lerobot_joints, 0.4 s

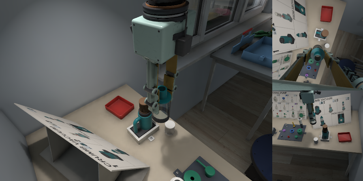R joints 29 44 78 -1 58 -127, 818 -445 270, 0 -2 -100, -99 -14 0, 56. Torso joints 150. Camera 1076 -194 608, -43 -64 -64, -78 61 -8
{"j1.pos": 29.1, "j2.pos": 43.5, "j3.pos": 78.4, "j4.pos": -1.0, "j5.pos": 57.6, "j6.pos": -126.5, "grip.pos": 32, "t1.pos": 150.1}

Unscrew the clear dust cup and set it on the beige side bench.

{"j1.pos": 27.0, "j2.pos": 46.8, "j3.pos": 83.5, "j4.pos": 0.1, "j5.pos": 49.6, "j6.pos": -142.8, "grip.pos": 26, "t1.pos": 150.0}
